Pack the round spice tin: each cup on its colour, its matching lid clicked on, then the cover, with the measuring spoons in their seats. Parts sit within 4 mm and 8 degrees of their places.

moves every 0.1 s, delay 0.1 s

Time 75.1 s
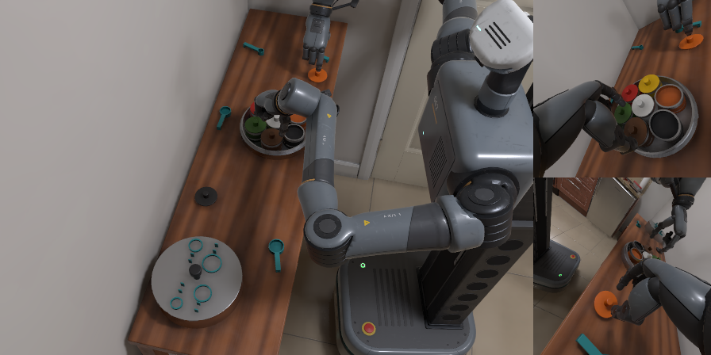C556 R543787549500600500472500404017t517523623i526570625m506544575r487540567e632729560 L506776482496600498559501419043t517495623i527414625m506457574r487460566e534733374

L461506461500489499500
L461507461500490499500
L461507462500490499500
L461507462501490499500
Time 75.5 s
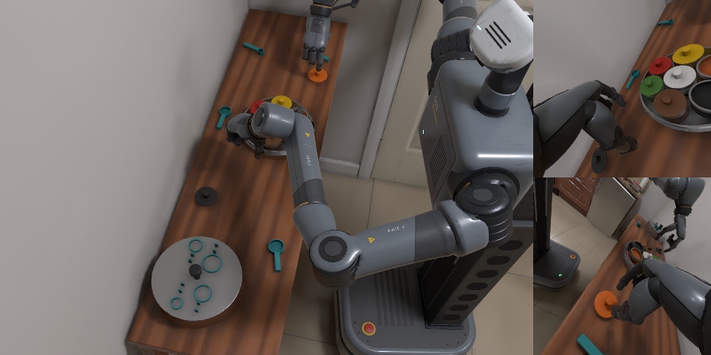C556 R543787549500600500472500404017t517523623i526570625m506544575r487540567e632729560 L489779465498600498571500429043t517495623i527414625m506457575r487460567e536734363

L461506462501490500500
L461506461500489500500
L462507462500490500500e503498490
L468508468501491500500e502499493
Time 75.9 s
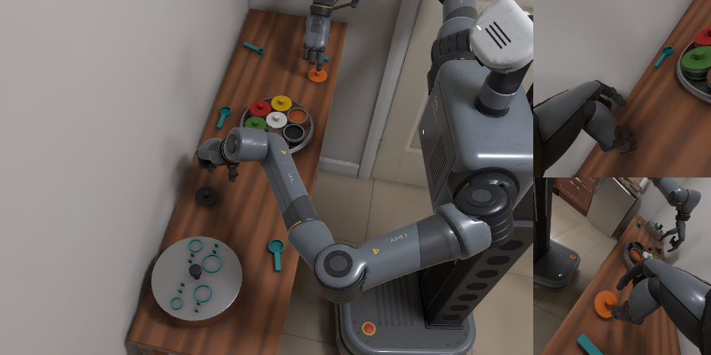C556 R543787549500600500472500404017t517523623i526570625m506544575r487540567e632729560 L472782448500600499581500441043t517495623i527414625m506457575r487460567e538735357

L476509477501493500500
L488506488
L497502496
hold
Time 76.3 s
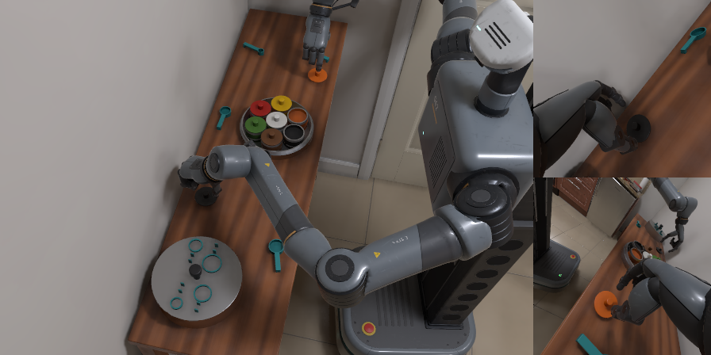C556 R543787549500600500472500404017t517523623i526570625m506544575r487540567e632729560 L463785439500600500585500448043t517495623i527414625m506457575r487460567e539735355

hold
hold
hold
L501509500500499500500t500495500i499506500
L501517499t500490500i499512500
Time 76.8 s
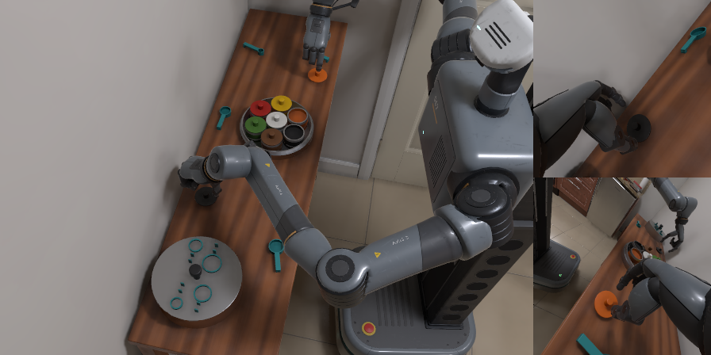C556 R543787549500600500472500404017t517523623i526570625m506544575r487540567e632729560 L463785439500600500585500448043t517495623i527414625m506457575r487460567e539735355

L501519499t500489500i499512500
L500516499t500490500i499512500
L500511500t500493500i499512500
L500505500t500493500i499512500
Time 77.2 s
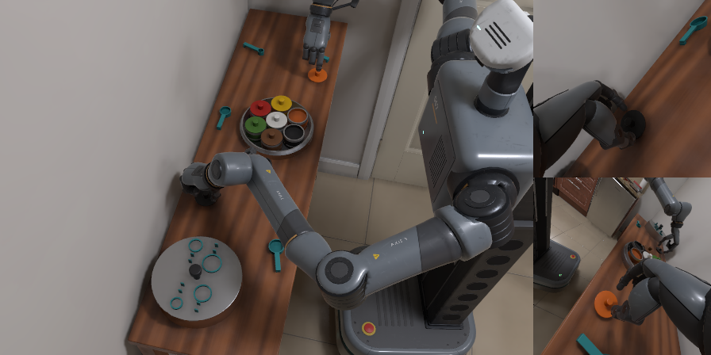C556 R543787549500600500472500404017t517523623i526570625m506544575r487540567e632729560 L463792439500600500586500449025t517484624i526427625m506457575r487460567e540739355

Lt500491500i499511500
Lt500490500i499505500
Lt500489500i499504500
Lt501500499i500503499
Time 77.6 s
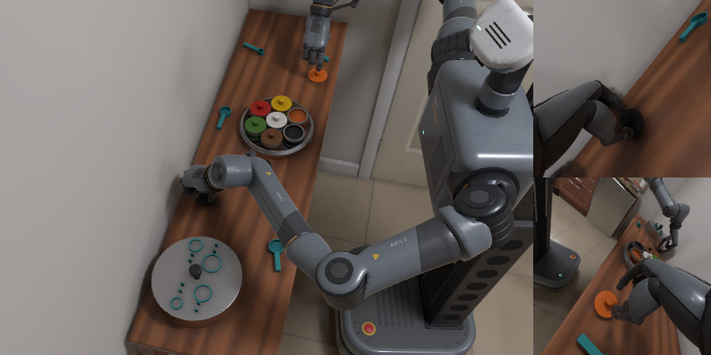C556 R543787549500600500472500404017t517523623i526570625m506544575r487540567e632729560 L463794439500600500586500449009t517474624i525440625m506457575r487460567e540739355

Lt501496498i499509497m500500499r500500499
Lt501490497i499515495m500500497r500500497
Lt501485496i499515495
Lt502485496m500500497r500500497
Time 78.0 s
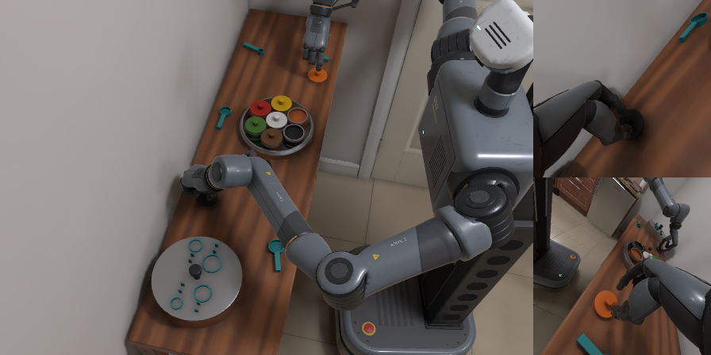C556 R543787549500600500472500404017t517523623i526570625m506544575r487540567e632729560 L463794439500600500586500449004t517471623i524445624m506456574r487460566e540739355

Lt503485496i499514495m500500497r500500497
L501498501i499514494m500500497r500500497
L505487504m500500497r500500497
L511475509m500500497r500500497
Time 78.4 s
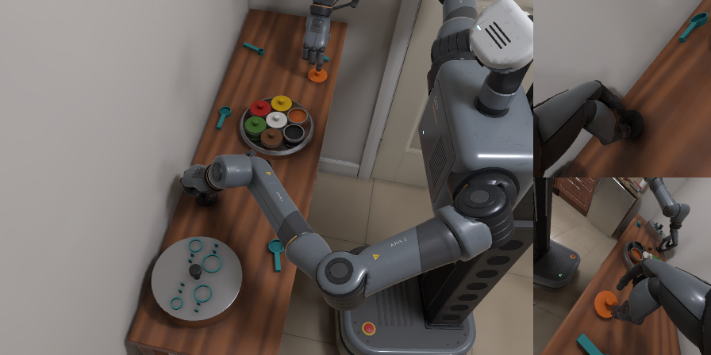C556 R543787549500600500472500404017t517523623i526570625m506544575r487540567e632729560 L463794439500600500586500449002t515470623i524445625m506456570r487460562e540739355

L523474518e497489500
L534481527t504485496m500500497r500499498e497492503
L540486531
L541489533
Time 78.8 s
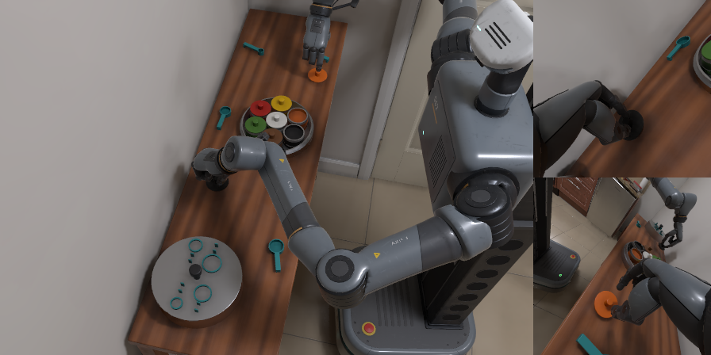C556 R543787549500600500472500404017t517523623i526570625m506544575r487540567e632729560 L473784447500600500586500449002t515470623i524445625m506456567r487459559e539736355

L540490533m500499498r500499498
L540490533
L541490533e494497519
L541490532
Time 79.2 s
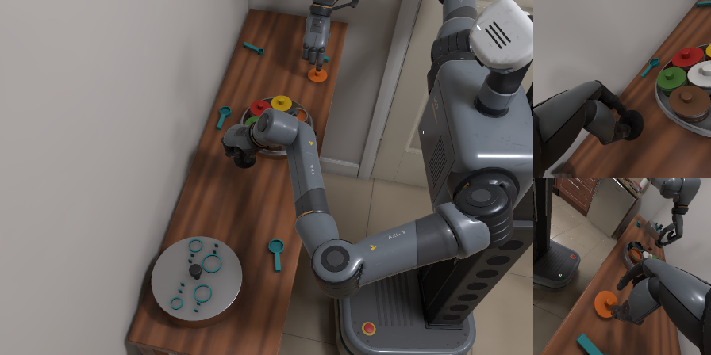C556 R543787549500600500472500404017t517523623i526570625m506544575r487540567e632729560 L491779461500600500586500449003t515470623i524445625m506456564r487458557e538736361

L540490532
L541490532
L541492533
L539496531
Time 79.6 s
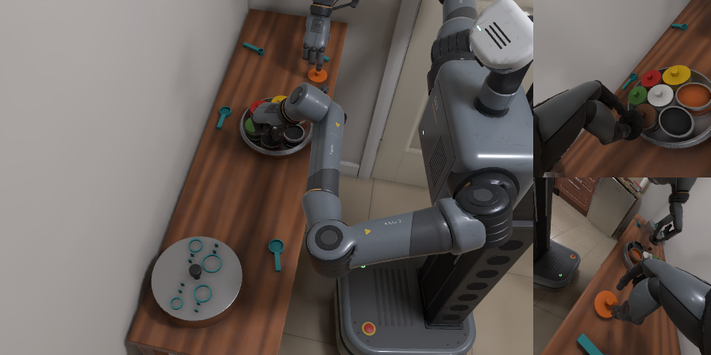C556 R543787549500600500472500404017t517523623i526570625m506544575r487540567e632730560 L509775475500600500586500449003t515470623i524445625m506455564r487458556e535736372

L528507522e500503522
L516516512e501505512
L506513505e501504505
hold
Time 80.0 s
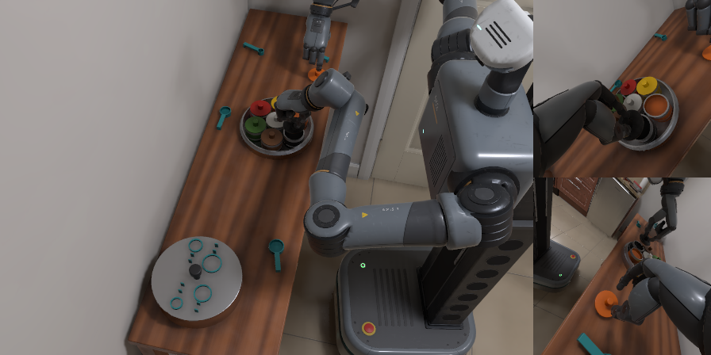C556 R543787549500600500472500404017t517523623i526570625m506544575r487540567e632730560 L521778485500600499586499449003t515470623i524445625m506455564r487458556e535737382

Lt505485496r500499500
hold
L501501500
L500506500
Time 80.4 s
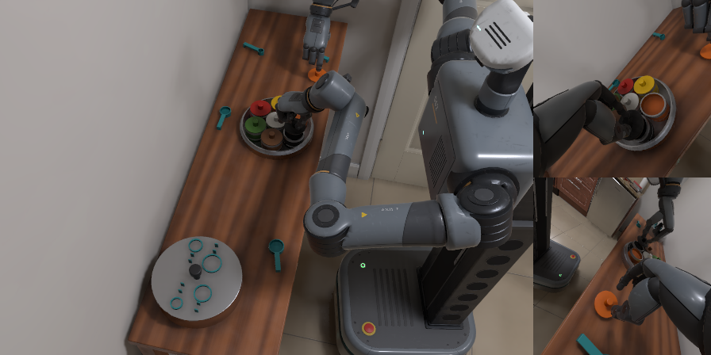C556 R543787549500600500472500404017t517523623i526570625m506544575r487540567e632729560 L522779486500600499586499449003t516470623i524445625m506455564r486457556e535737382

L499512500
L499514500
L500513501
L501511500
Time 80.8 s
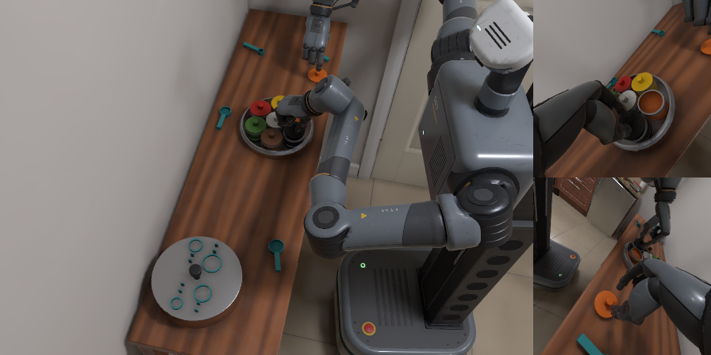C556 R543787549500600500472500404017t517523623i526570625m506544575r487540567e632729560 L521783486500600499586499449003t516470623i524445625m506455564r486457556e536739382

L501508500
L501510500t505486496
L500513500
Lt503486496i499515494
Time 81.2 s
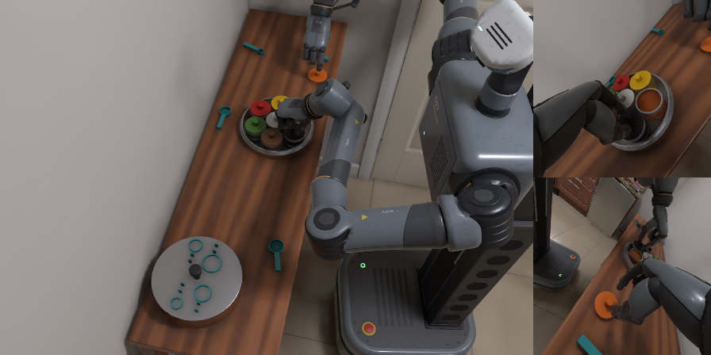C556 R543786548500600500473500404017t517523623i526570625m506544575r487540567e632729560 L521785486500600500586500449003t515470623i524446624m506455564r486457556e536741382

hold
hold
R498511501t500504500i500496500 L501506499t502493498i500507497
R498520500 L501501499500500500500t500499500i500499500
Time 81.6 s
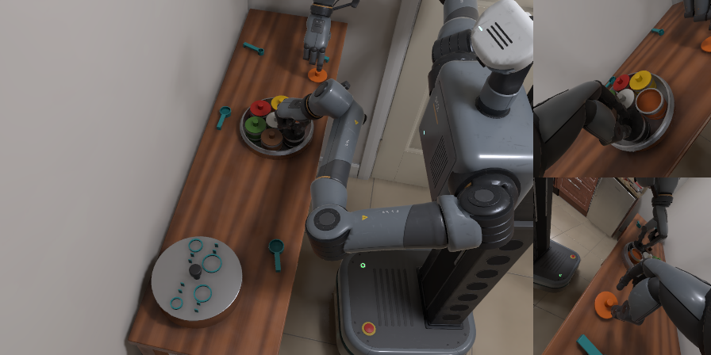C556 R543787548500600500473500404017t517523623i526570625m506544575r487540567e632729560 L521785486500600500586500449003t515471623i524446624m506455564r486457556e536741382

R498521500t500504500i500496500 L501500500t500501500i500499500
R499516500t500503500i500496500 Lt500502500i500499500
R500510499t500503500i500496500 L501500499t501502500i500498500
R500505500500500500500t500503500i500496500 L500498499t501503500i500497500
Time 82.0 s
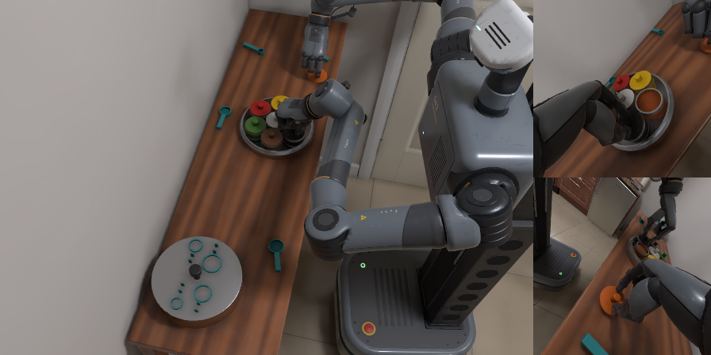C556 R542795548500600500473500404010t517528623i525564625m506544575r487540567e631731561 L521785486500600500586500449006t514473623i524444625m506455564r486457556e536741382

R501502500t500503500i500496500 L500485499500499500500t501508500i501487500m500501504r500501504
Rt500503500i500496500 L497471496500498500500t501513501i502481500m500501507r500503506
Rt500503500i500495500 L490471481500497500500t501512500i501483500m500501507r500503507
Rt500501500i500497500 L482479465500495500500t501507500m500500506r500501505e499490469
